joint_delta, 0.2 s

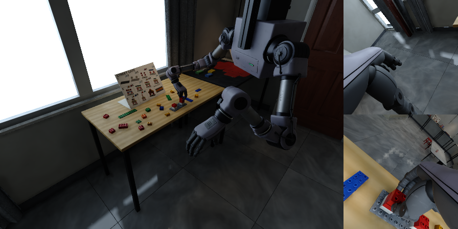R joints -8 47 95 80 -103 -118, 276 -453 67, 0 1 -100, -55 83 1, 25, tips 16 27 124, 22 68 125, 5 67 125, -12 43 56, -28 40 51. L joints 8 26 131 23 -99 17, 460 340 288, 0 0 -100, -100 0 0, 96, tips 15 12 123, 26 -105 124, 5 -106 125, -16 -106 122, -40 -102 103. Torso joints 534. Base. Camera 717 821 789, -22 -80 -55, -96 27 -1

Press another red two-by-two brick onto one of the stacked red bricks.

R499491493489502494485t506542479i498476491m500477489r500500500l500500500 L499503501502500502500 B500500500
